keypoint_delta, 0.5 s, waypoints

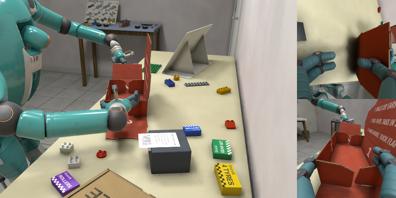R -105 421 963, -4 13 99, 98 -18 6, 115, tips 0 -66 145, 12 65 147, -12 66 147. L -98 446 1310, 42 63 -66, 4 -73 -68, 43, tips 0 31 129, 12 -29 131, -12 -29 130. Base. Camera 498, 0 40 92, 100 -1 0

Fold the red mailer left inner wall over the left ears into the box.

R502504499512496502486506500t500503501m500497500 L504506439501449482502467458t500501500i500500500m500500500 B500500500
